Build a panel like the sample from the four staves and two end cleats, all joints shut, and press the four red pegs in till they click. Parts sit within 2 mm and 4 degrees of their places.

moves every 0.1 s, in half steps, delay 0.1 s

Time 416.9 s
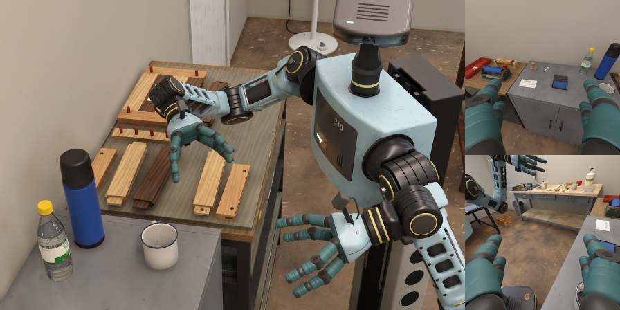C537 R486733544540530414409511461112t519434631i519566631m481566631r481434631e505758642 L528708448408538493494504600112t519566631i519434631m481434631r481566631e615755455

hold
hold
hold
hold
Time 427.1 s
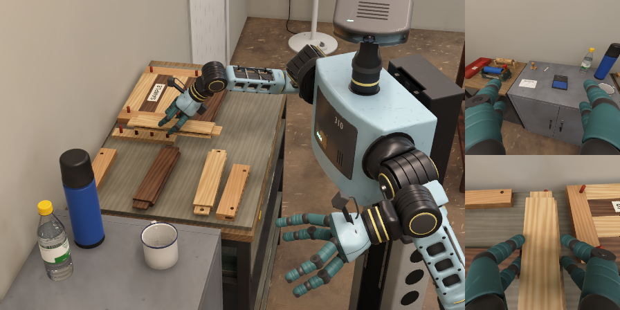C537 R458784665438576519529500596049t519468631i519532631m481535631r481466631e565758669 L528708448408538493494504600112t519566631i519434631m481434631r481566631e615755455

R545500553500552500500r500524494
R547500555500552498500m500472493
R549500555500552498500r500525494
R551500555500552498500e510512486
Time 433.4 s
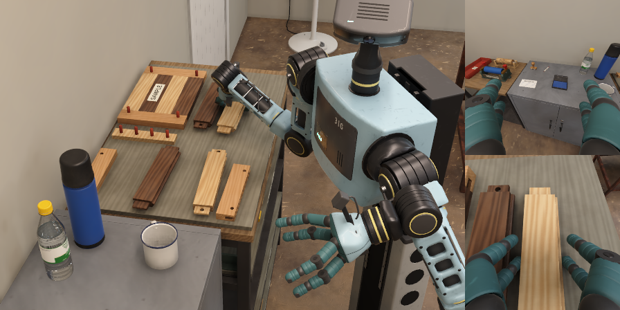C537 R506799712515580558597500475068t519458631i519542631m481537631r481462631e555781636 L528708447408538493494504600112t519566631i519434631m481434631r481566631e615755455

Rm500504500r500497500
Rm500504500r500496500
hold
Rm500502500
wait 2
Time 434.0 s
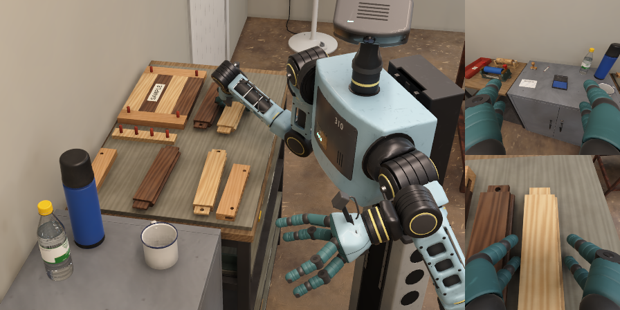C537 R506799712515580558597500475068t519458631i519542631m481542631r481458631e555781636 L528708447408538493494504600112t519566631i519434631m481434631r481566631e615755455

hold
hold
R500502502
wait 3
R502496500502500508500
R504494500504500516500
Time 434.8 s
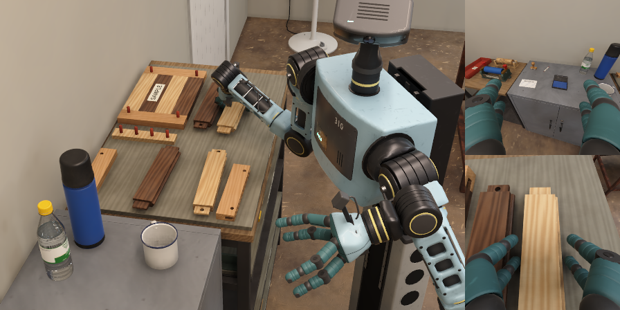C537 R506800712515580558597500475068t519458631i519542631m481542631r481458631e555781636 L528708447408538493494504600112t519566631i519434631m481434631r481566631e615755455

R508490498507500528500
R512488498509500536500
R514486498511500540500e541504455
R512486500511500540500e541502457
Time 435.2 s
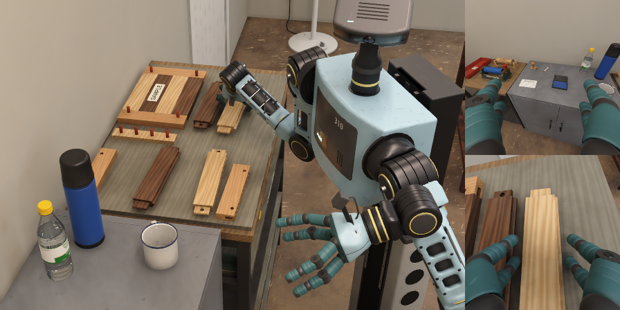C537 R507798712502579561596516476068t519458631i519542631m481542631r481458631e558782632 L528708447408538493493504600112t519566631i519434631m481434631r481566631e615755455

R500488504509500534500
R486492508507500524500
R470494515504500514500e474504493
R462498517e452504495
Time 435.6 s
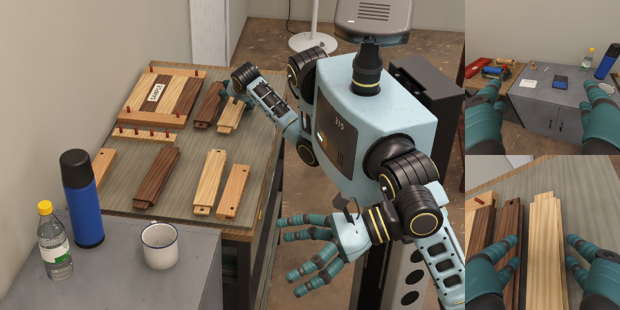C537 R506796713488575565591535477068t519458631i519542631m481543631r481458631e562782626 L529708447408538493494504600112t519566631i519434631m481434631r481566631e615755455

R458500517
R464500513
R476500509
R488500504
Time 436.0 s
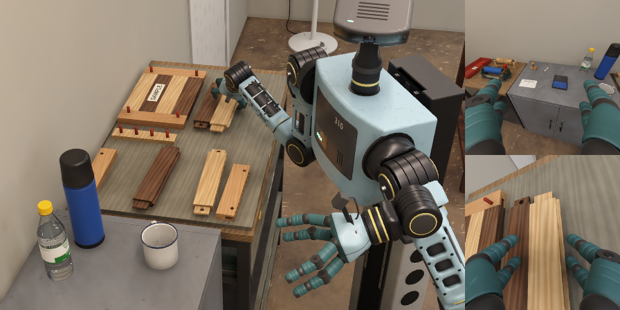C537 R500796715487575565591536477068t519458631i519542631m481544631r481458631e555783626 L528708447408538493494504600112t519566631i519434631m481434631r481566631e615755455

hold
Rm500498500
hold
Rm500497500
hold
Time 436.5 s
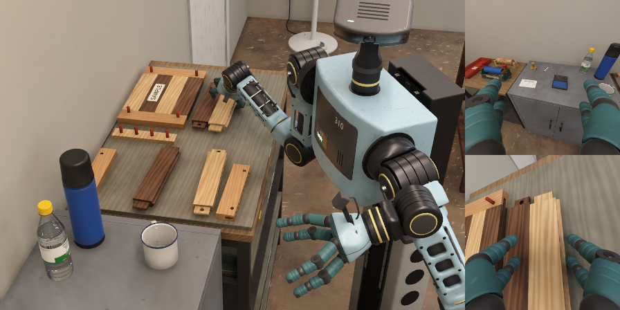C537 R499796715487575565591536477068t519458631i519542631m481543631r481458631e554783627 L528708447408538493494504600112t519566631i519434631m481434631r481566631e615755455

hold
R508486498
R514470498
R516450498
R512438500m500501500
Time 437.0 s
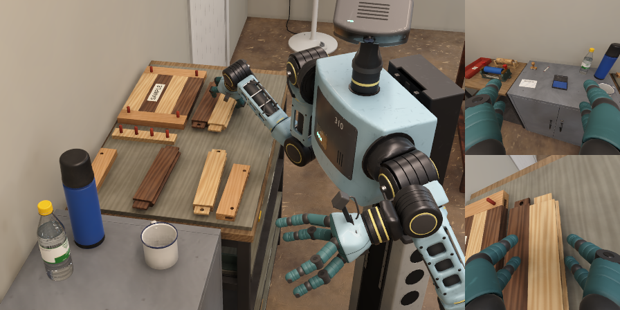C537 R500793715487575565591536477068t519458631i519542631m481541631r481458631e554783627 L528708447408538493494504600112t519566631i519434631m481434631r481566631e615755455

R508440500m500501500
R504452500e491498522
R502470500
hold
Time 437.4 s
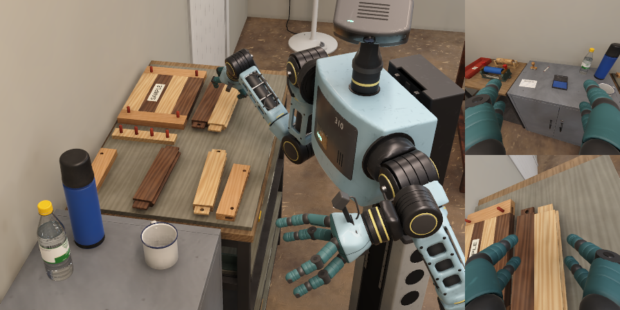C537 R501785715487574565591536477068t519458631i519542631m481542631r481458631e552782629 L528708447408538493494504600112t519566631i519434631m481434631r481566631e615755455

hold
hold
hold
B499499500
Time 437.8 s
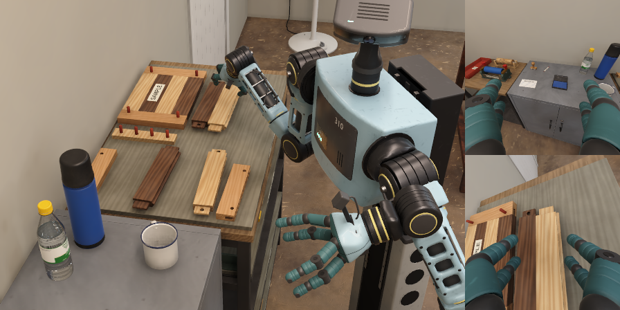C537 R502783714487575565591536477068t519458631i519542631m481542631r481458631e552782631 L528708447408538493494504600112t519566631i519434631m481434631r481566631e615755455

B496495500
B488487500
B479477500
B472468500
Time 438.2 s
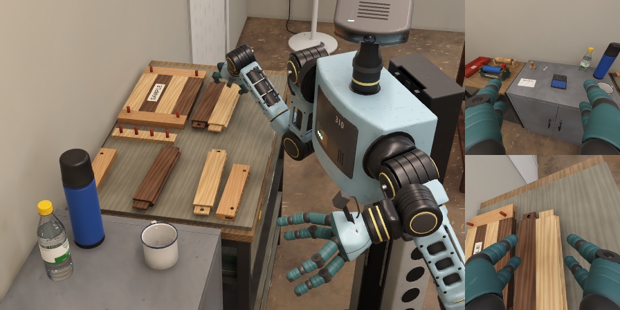C537 R504782720487574566591536477068t519458631i519542631m481542631r481458631e555782637 L530709452408538493494503600112t519566631i519434631m481434631r481566631e617755462

B466461500
B461456500
B459453500
B459453500
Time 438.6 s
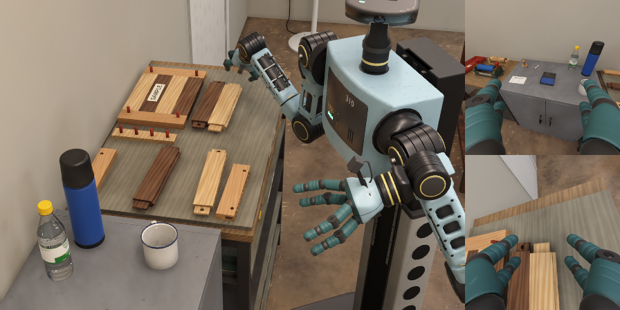C537 R512783741487575565591536477068t519458631i519542631m481542631r481458631e562782654 L539708474408538493494504600112t519566631i519434631m481434631r481566631e624755478

B460454500
B463458500
B467463500
B474471500
